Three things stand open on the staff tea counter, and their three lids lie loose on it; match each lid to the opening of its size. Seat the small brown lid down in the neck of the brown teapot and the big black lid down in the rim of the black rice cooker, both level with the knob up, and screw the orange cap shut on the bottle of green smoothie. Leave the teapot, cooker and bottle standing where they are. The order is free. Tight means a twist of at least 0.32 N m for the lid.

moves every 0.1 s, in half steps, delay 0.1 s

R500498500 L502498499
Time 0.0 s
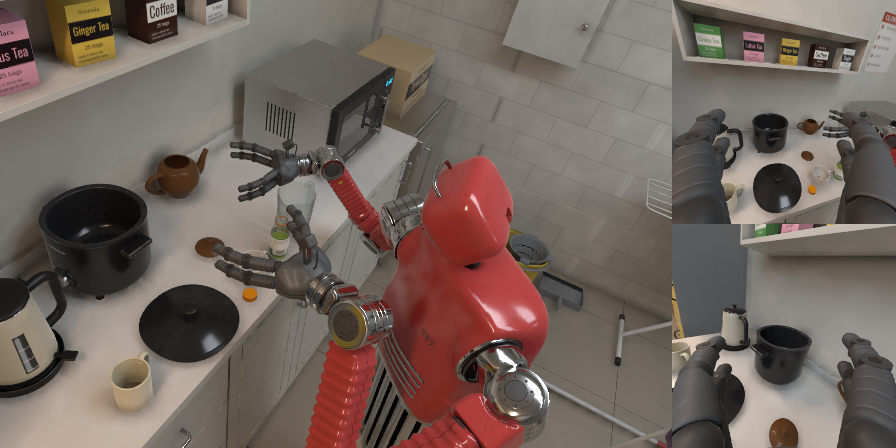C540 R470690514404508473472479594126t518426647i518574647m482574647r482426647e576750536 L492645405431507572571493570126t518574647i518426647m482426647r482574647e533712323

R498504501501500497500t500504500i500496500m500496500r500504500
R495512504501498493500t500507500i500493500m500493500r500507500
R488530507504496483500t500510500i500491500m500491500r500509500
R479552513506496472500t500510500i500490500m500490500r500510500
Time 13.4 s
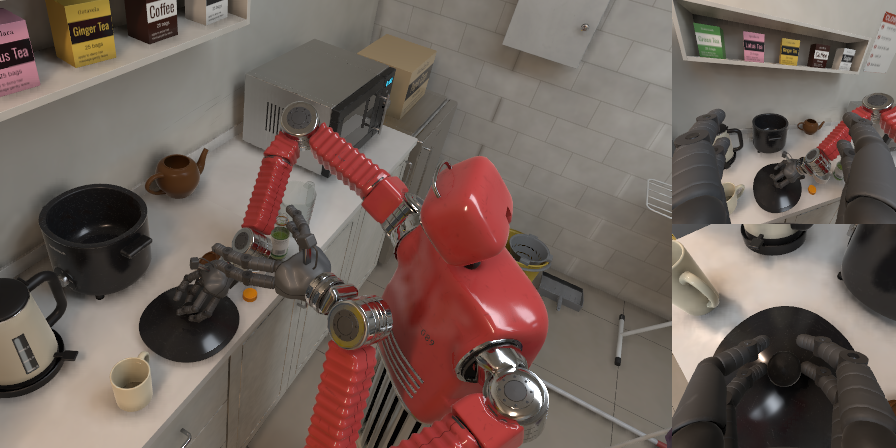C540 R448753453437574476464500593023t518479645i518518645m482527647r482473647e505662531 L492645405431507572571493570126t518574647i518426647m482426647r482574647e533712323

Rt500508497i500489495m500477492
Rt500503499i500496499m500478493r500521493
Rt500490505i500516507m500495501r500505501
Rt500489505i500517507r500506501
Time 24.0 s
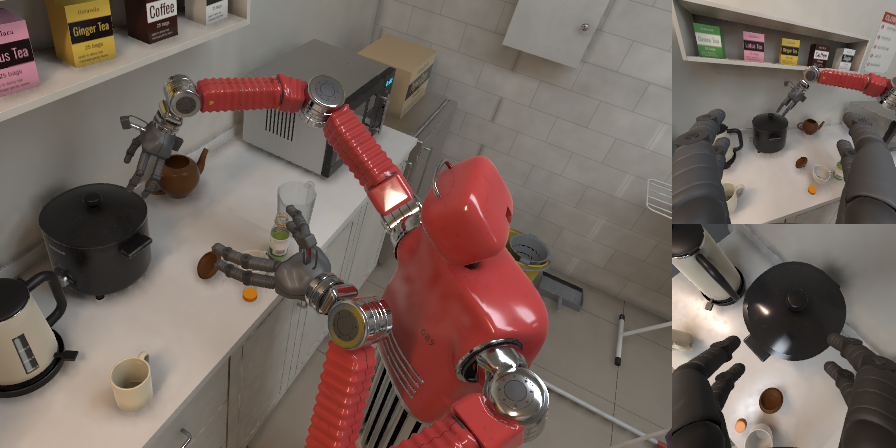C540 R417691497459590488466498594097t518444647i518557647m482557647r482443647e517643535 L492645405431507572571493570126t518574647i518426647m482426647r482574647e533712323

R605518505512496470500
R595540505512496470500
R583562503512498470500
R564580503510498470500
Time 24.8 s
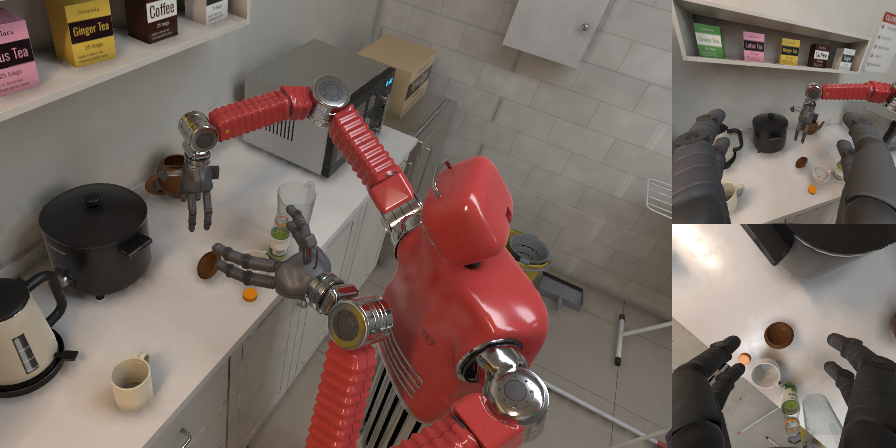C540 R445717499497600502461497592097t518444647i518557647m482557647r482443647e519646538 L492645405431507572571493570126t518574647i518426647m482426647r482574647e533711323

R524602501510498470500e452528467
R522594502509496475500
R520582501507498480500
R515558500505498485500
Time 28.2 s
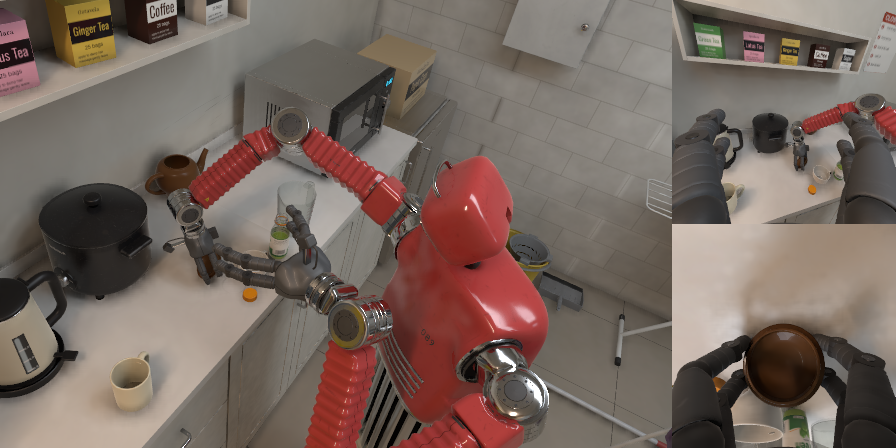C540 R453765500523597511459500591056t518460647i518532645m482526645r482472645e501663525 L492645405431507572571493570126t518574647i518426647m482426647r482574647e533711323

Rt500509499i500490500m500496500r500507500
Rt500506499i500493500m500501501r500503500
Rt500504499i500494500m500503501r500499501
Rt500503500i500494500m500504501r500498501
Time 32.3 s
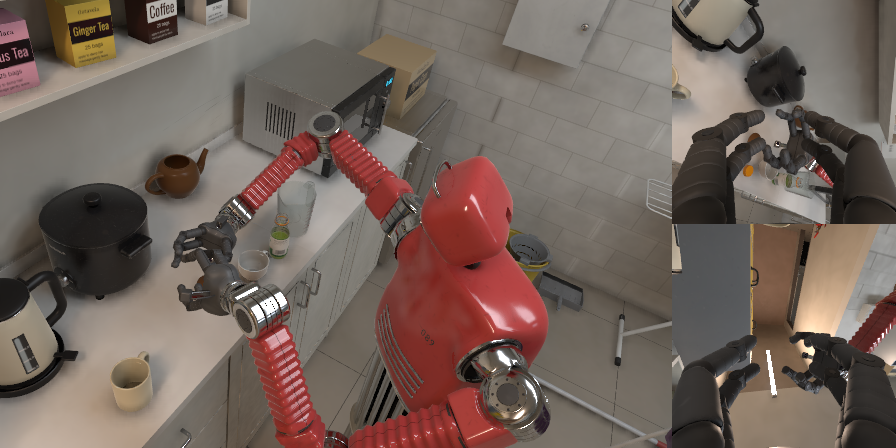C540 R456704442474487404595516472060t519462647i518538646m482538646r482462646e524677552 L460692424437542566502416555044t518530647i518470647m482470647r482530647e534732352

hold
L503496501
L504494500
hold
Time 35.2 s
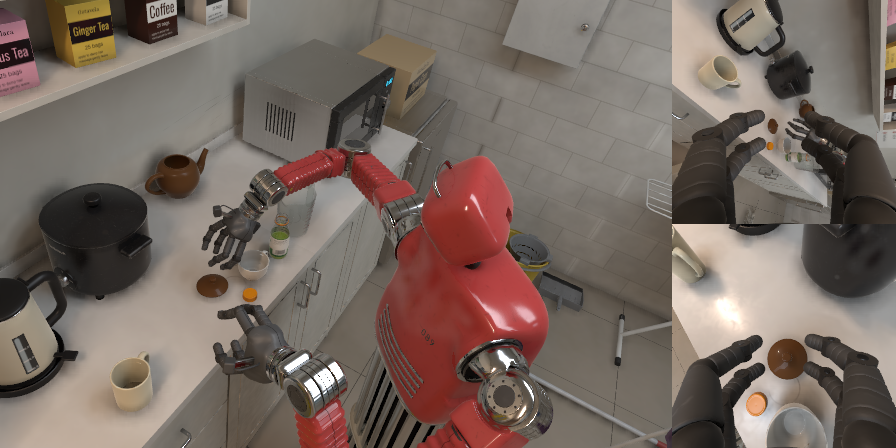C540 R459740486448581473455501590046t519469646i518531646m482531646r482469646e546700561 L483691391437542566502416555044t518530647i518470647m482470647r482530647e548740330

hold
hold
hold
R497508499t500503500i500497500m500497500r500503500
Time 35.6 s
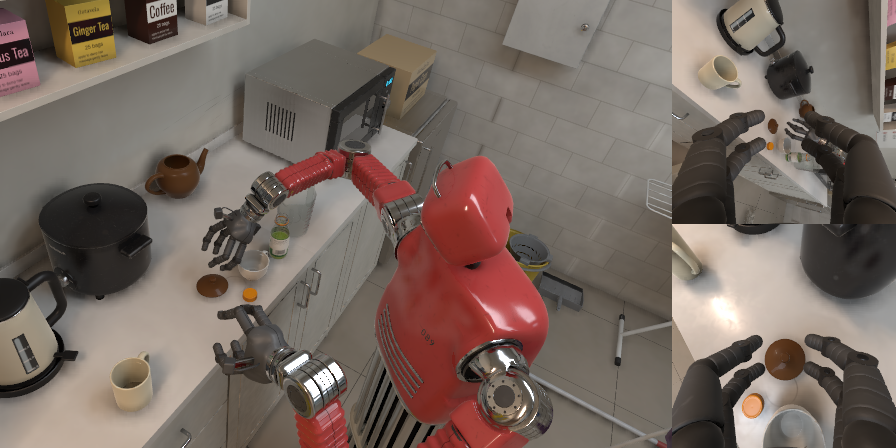C540 R459741486447581474456500590046t519469646i518531646m482531646r482469646e546700561 L483691391437542566502416555044t518530647i518470647m482470647r482530647e548740330

R495520498t500504500i500495500m500495500r500504500
R490540496t500504500r500504500
R485554495t500500501i500499500m500499500r500501500e483496494
R485556495t500504500i500494499m500494499r500506499
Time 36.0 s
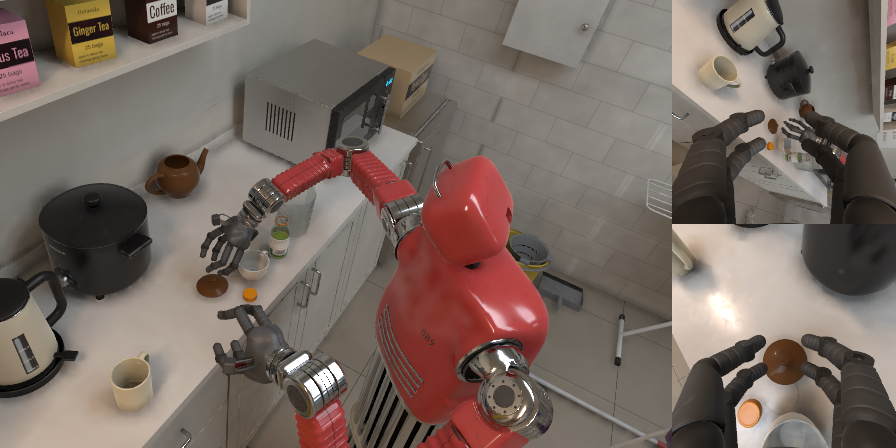C540 R458747485448581474456500590038t519473646i518527646m482527646r482472646e545698561 L483691391437542566502416555044t518530647i518470647m482470647r482530647e548740330

R490550496t500501500i500499500m500499500r500501500
R494536496t500502500i500498500m500498500r500502500
R499524496i500501501m500501501r500500501
hold
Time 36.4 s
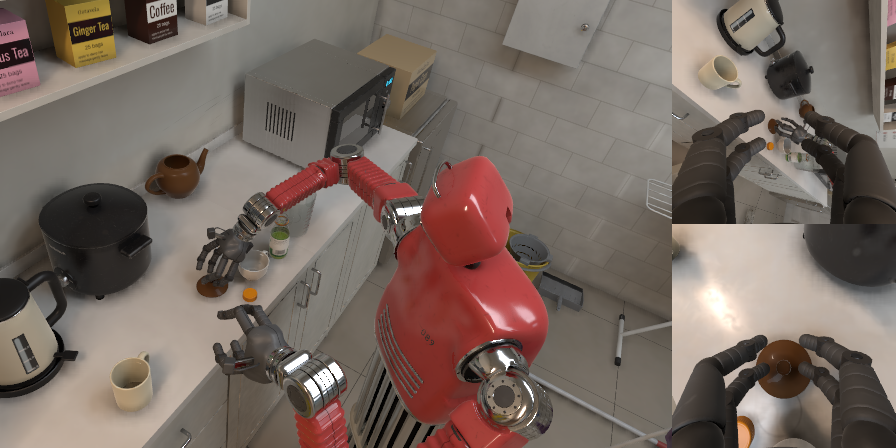C540 R455758484447581474456500590034t519475647i518525646m482525646r482475646e543705559 L483691391437542566502416555044t518530647i518470647m482470647r482530647e548740330

R503502501
hold
hold
R502498499t500502500i500498500m500497500r500502500
Rt500505500i500494500m500494500r500505500
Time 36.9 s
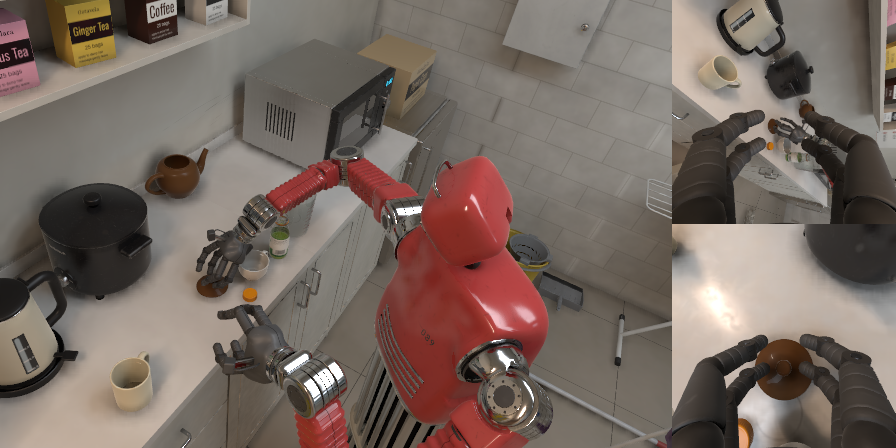C540 R455758484447581474456500590034t519476647i518525647m482525647r482475647e543705559 L483691391437542566502416555044t518530647i518470647m482470647r482530647e548740330

Rt500505500r500505500
Rt500505500i500494500m500494500r500505500
Rt500505500i500494500m500494500r500505500
Rt500505500i500494500m500494500r500505500
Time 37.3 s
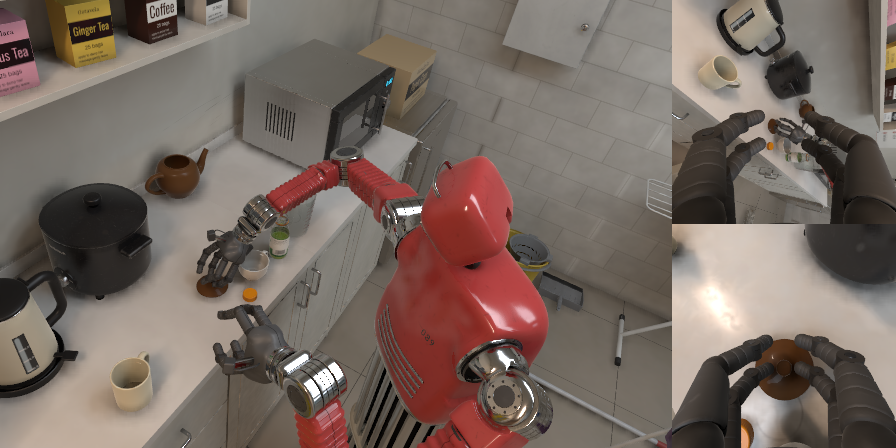C540 R455758484447581474456500590022t519481647i518519647m482519647r482480647e543705559 L483691391437542566502416555044t518530647i518470647m482470647r482530647e548740330

Rt500505500i500494500m500494500r500505500
Rt500505500i500494500m500499500r500501500
Rt500505500i500494499m500499499
Rt500505500i500494499
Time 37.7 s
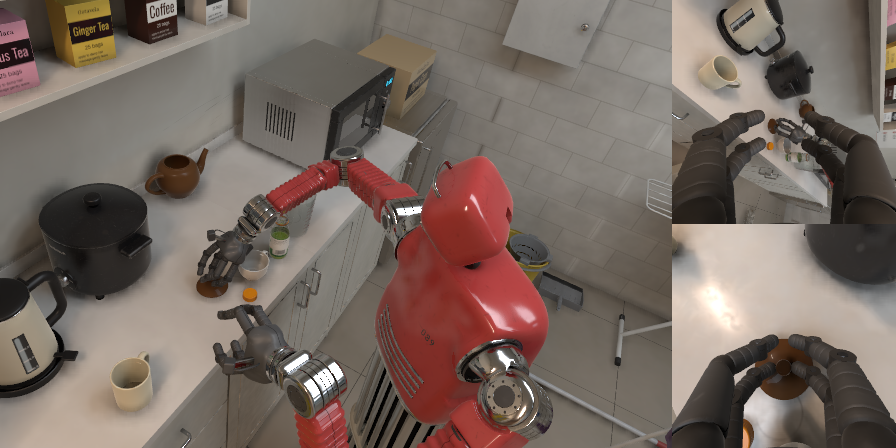C540 R455758484447581474456500590006t519489647i518511647m482516647r482482647e543705559 L483691391437542566502416555044t518530647i518470647m482470647r482530647e548740330

Rt500505500i500494500m500499499
Rt500505500
Rt500501500i500499500m500497499r500504499
Rt500504498i500494497m500491497r500509497
R500496500t500507495i500488493m500485494r500515494
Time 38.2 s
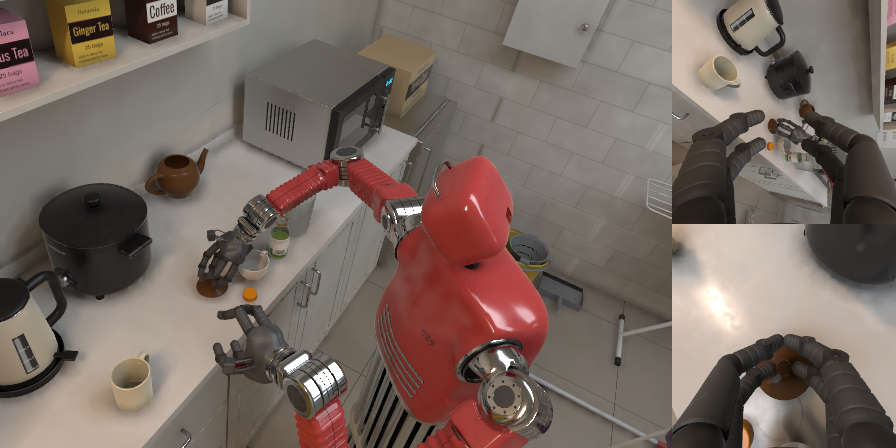C540 R455758484447581474456500590000t519493647i518507647m482516647r482482647e543705559 L483691391437542566502416555044t518530647i518470647m482470647r482530647e548740330

R500486500t500510495i500485492m500482493r500518493
R501472502t500503498i500495497m500492497r500508497
R503454501500506500500t500500499i500499499m500495498r500505498
R502438499500512500500
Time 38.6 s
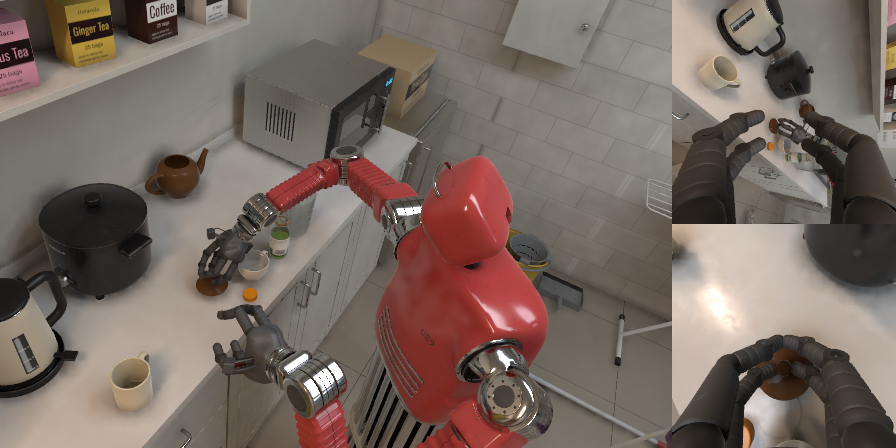C540 R455756484447581474456500590000t519494646i518505646m482515646r482484647e543703559 L483691391437542566502416555044t518530647i518470647m482470647r482530647e548740330

R502416499500522500500
R502398499500528500500
R498392505500532500500
R492396518500534500500t500502500e460524475
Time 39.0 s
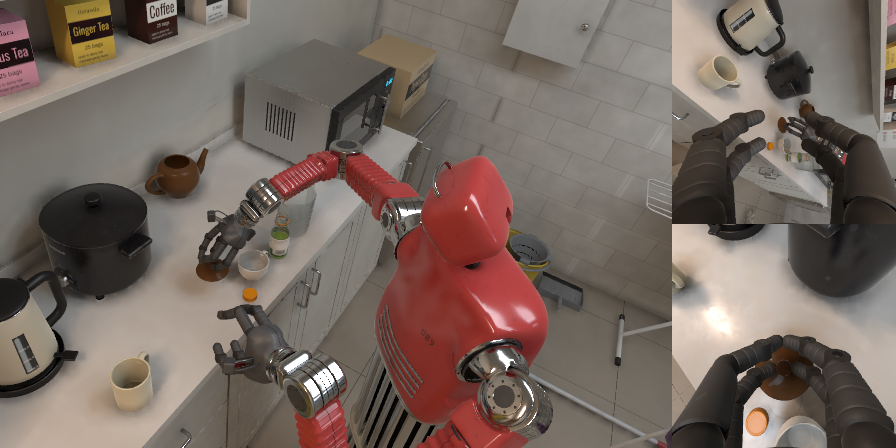C540 R455737485444581483472500596000t519493645i518506645m482515646r482483647e538700558 L483691391437542566502416555044t518530647i518470647m482470647r482530647e548740330

R482408542500536500500i500497499e469514482
R471430568500534500500e484492493
R464458588500534500500
R460484594500534500500
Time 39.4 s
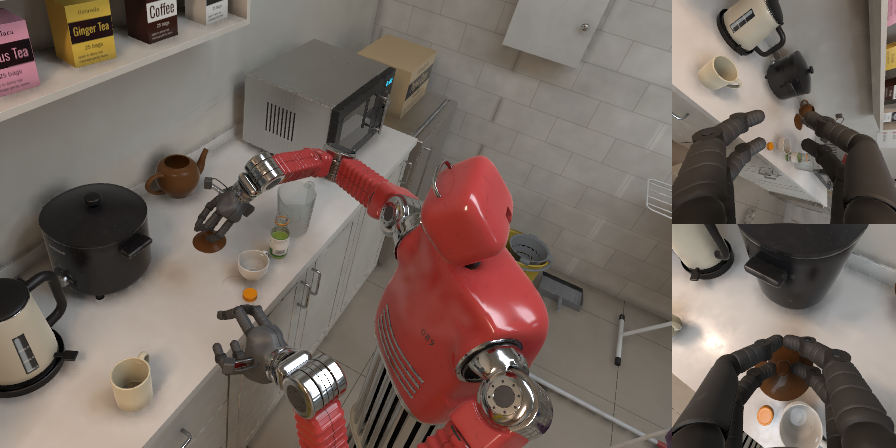C540 R451720493441581496494500600000t519493646i518506646m482515646r482483647e534701556 L483691391437541566502416555044t518530647i518470647m482470647r482530647e548740330

R457492601503536501500
R456496600503534501500
R458498599500534500500
R458498599500534500500
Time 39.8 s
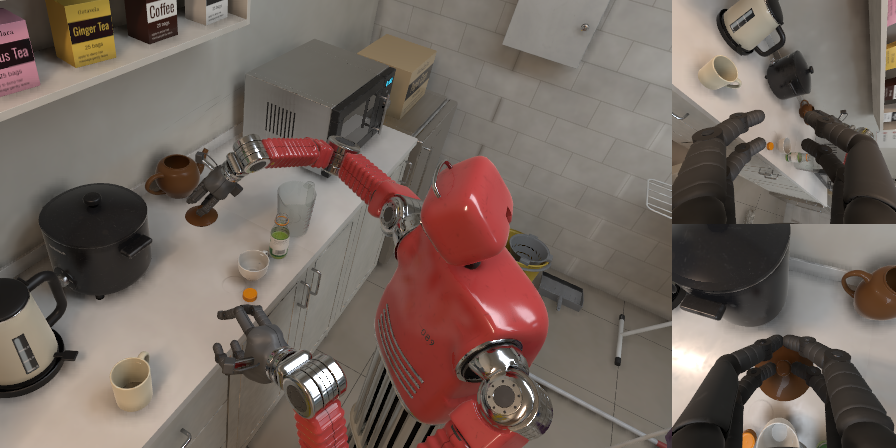C540 R441719517443581513522500597000t519493646i518506646m482515646r482483647e536696557 L483691391437542566502416555044t518530647i518470647m482470647r482530647e548740330

R458496599501534502500
R456496600503536501500
R457496597502534499500
R456496600500534500500
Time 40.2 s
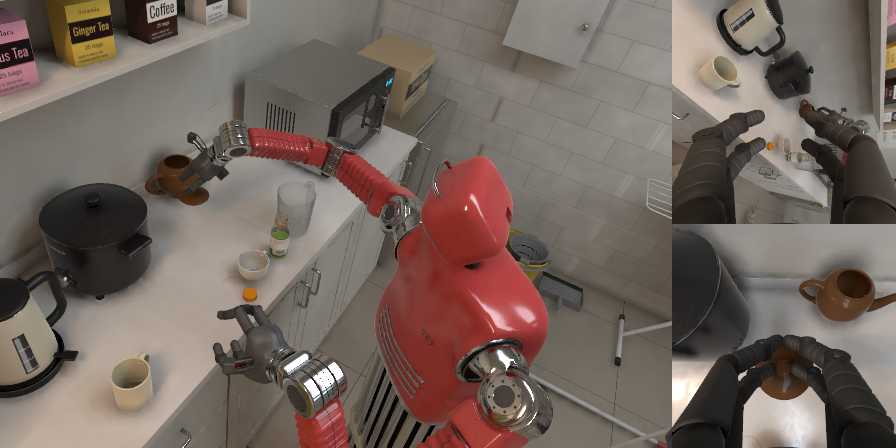C540 R431719539448581527547500588000t519493646i518506646m482515646r482483647e531699554 L483691391437541566502416555044t518530647i518470647m482470647r482530647e548740330

R457498597501534502500
R459496596503534501500
R461496585503530501500
R466496572501526502500
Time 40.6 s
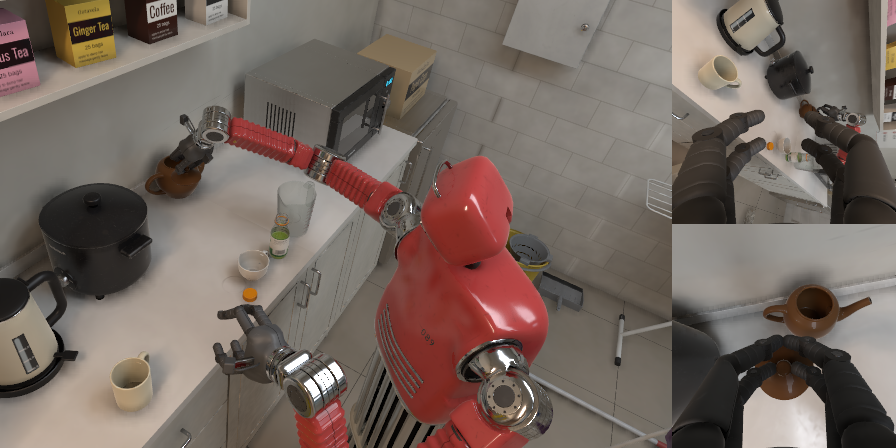C540 R422719560457581539567500574000t519493646i518506646m482515646r482483647e522702548 L483691391437542566502416555044t518530647i518470647m482470647r482530647e548740330

R479496549501518502500
R490494528503510501500
R494494513503504501500
R496496506
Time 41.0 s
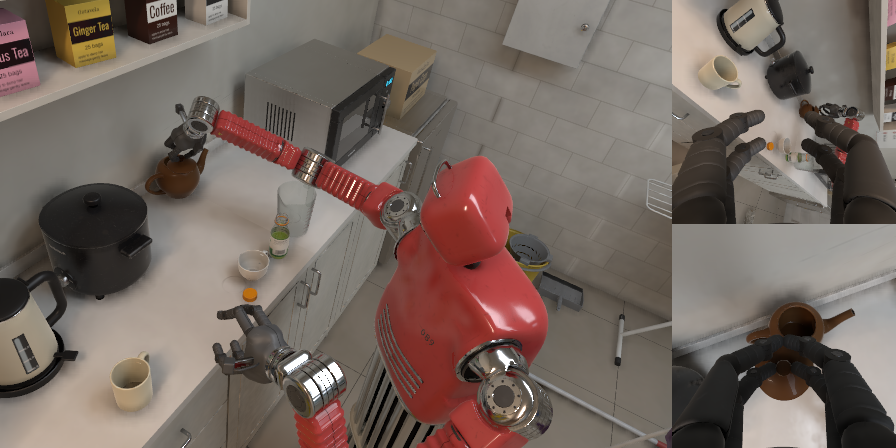C540 R418719570462581544575500566000t519493646i518506646m482515646r482483647e517701544 L483691391437542566502416555044t518530647i518470647m482470647r482530647e548740330

hold
hold
hold
hold
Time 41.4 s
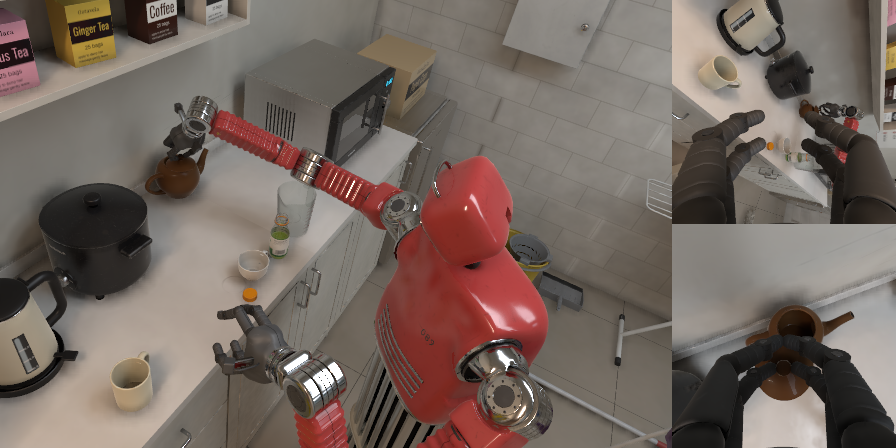C540 R418719570461581544575500566000t519493646i518506646m482515646r482483647e517701544 L483691391437542566502416555044t518530647i518470647m482470647r482530647e548740330

hold
hold
hold
hold
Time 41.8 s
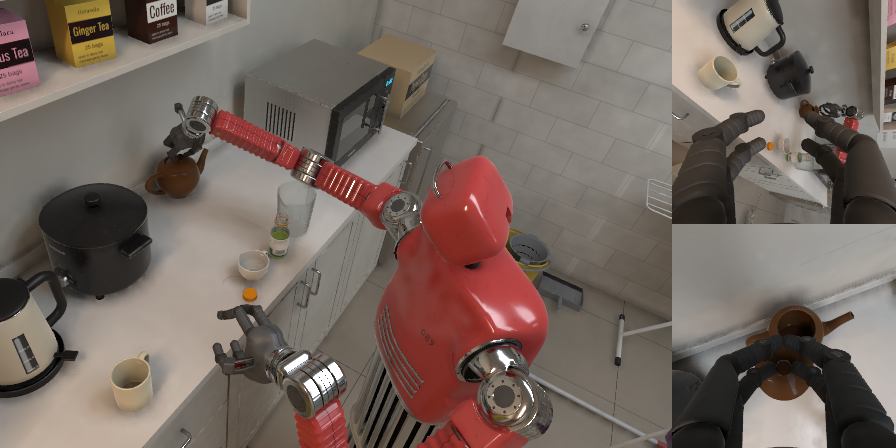C540 R418719570461581544575500566000t519493646i518506646m482515646r482483647e517701544 L483691391437542566502416555044t518530647i518470647m482470647r482530647e548740330

hold
hold
hold
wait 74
R499496509
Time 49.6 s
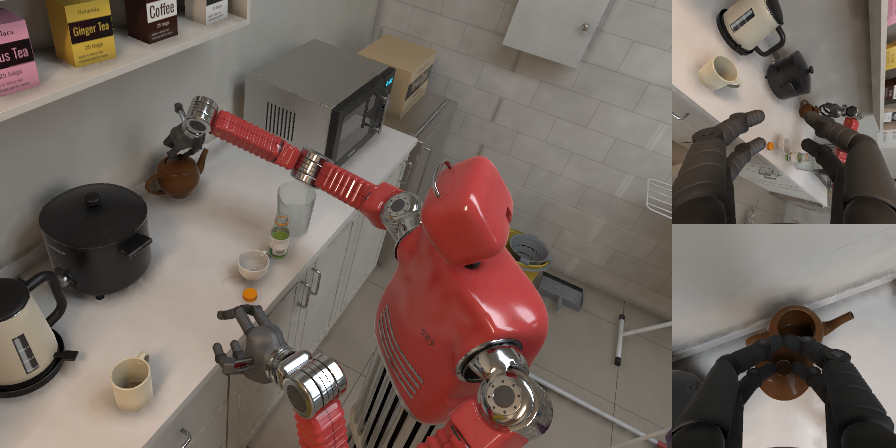C540 R418719570461581544575500566000t519493646i518506646m482515646r482483647e517701544 L483691391437542566502416555044t518530647i518470647m482470647r482530647e548740330

R493498520
R485498538
R478498554
R474500564e474470483
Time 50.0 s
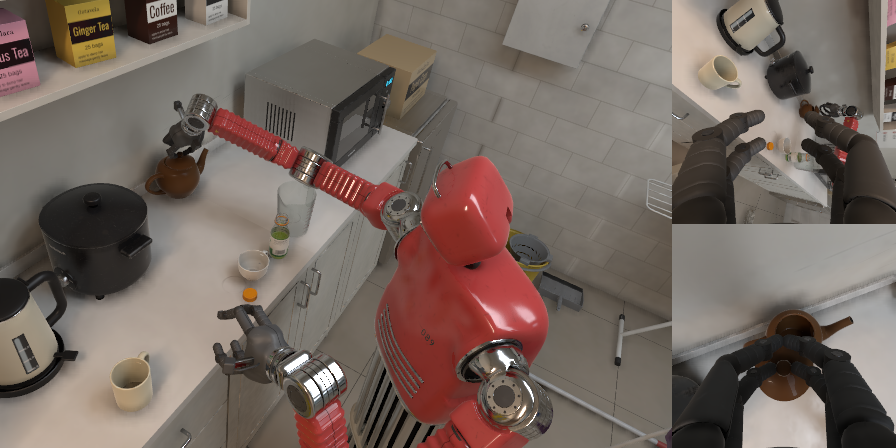C540 R415719576462581544575500566000t519493646i518506646m482515646r482483647e514699542 L483691391437542566502416555044t518530647i518470647m482470647r482530647e548740330

R473502567e470460480
R480508553e475470482
R488518530e487488488
R493522516e496498495
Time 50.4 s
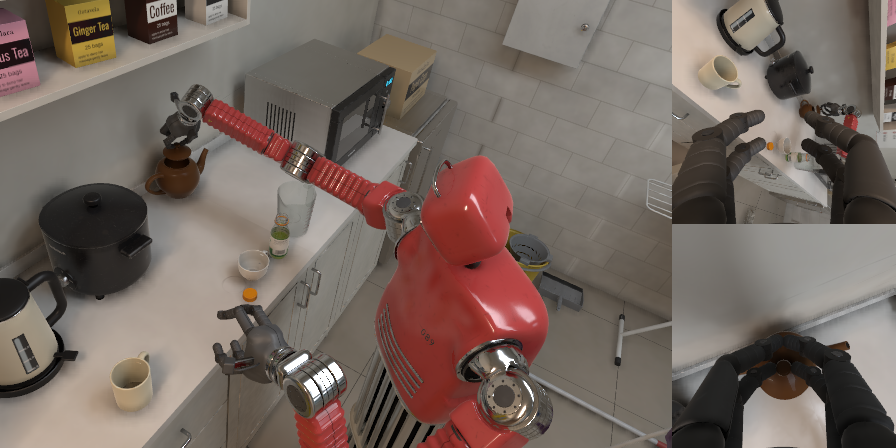C540 R410721588462581544575500566000t519493646i518506646m482515646r482483647e508693538 L483691391437542566502416555044t518530647i518470647m482470647r482530647e548740330

R499520507e503502503
R503522501
R504522500
R502518499
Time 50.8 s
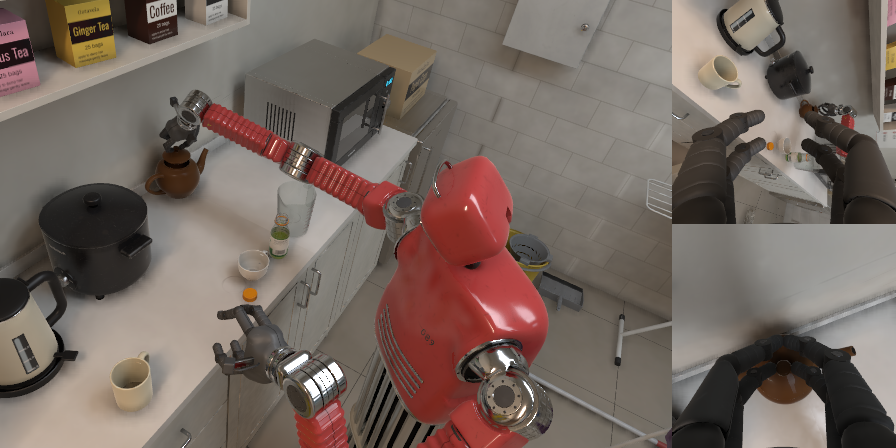C540 R410727589462581544575500566000t519493646i518506646m482515646r482483647e509694539 L483691391437542566502416555044t518530647i518470647m482470647r482530647e548740330

R500516500
R500514500
R502512499
R502506499
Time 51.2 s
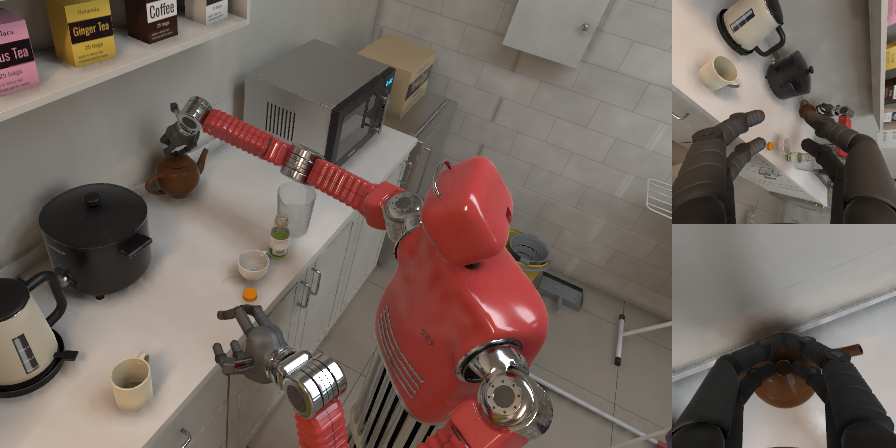C540 R409730589461581544575500566000t519493646i518506646m482515646r482483647e509695539 L483691391437542566502416555044t518530647i518470647m482470647r482530647e548740330

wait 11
R501496502i500498499
Rt500495500i500505500m500500499r500501499
Rt500486501i500515501m500507500r500494500
R502496499t500481501i500520501m500511500r500490500
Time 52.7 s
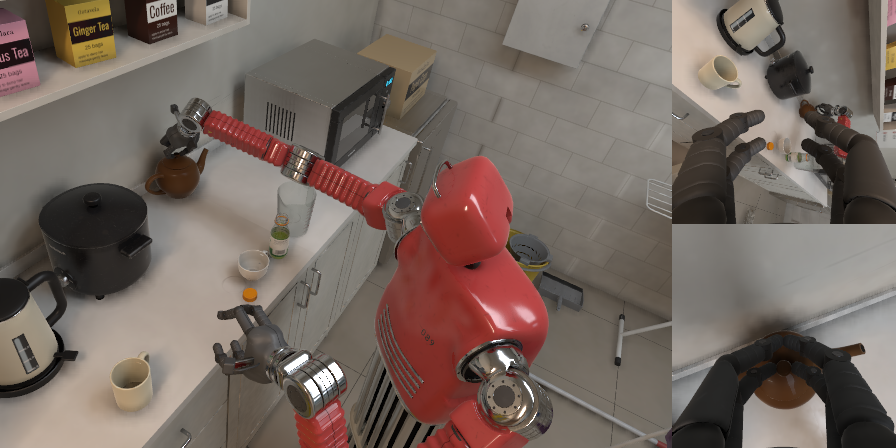C540 R409731589461581544575500566000t519492646i518507645m482516646r482483646e509696539 L483691391437542566502416555044t518530647i518470647m482470647r482530647e548740330

Rm500510501r500490501
R503496501r500494500
Rr500498500
Rm500501500
